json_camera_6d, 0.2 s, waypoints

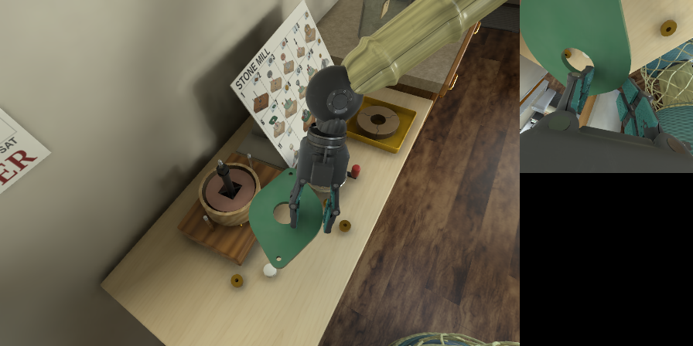R 100 83 546, -7 88 47, 99 13 -11, 50. Camera 675, -12 -57 -82
{"arm": {"position": [0.100, 0.083, 0.546], "rotation": [0.159, -0.451, 0.878, 0.985, 0.132, -0.110], "gripper": 0.050}}

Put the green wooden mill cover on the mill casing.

{"arm": {"position": [0.074, 0.048, 0.513], "rotation": [0.163, -0.450, 0.878, 0.984, 0.140, -0.111], "gripper": 0.040}}
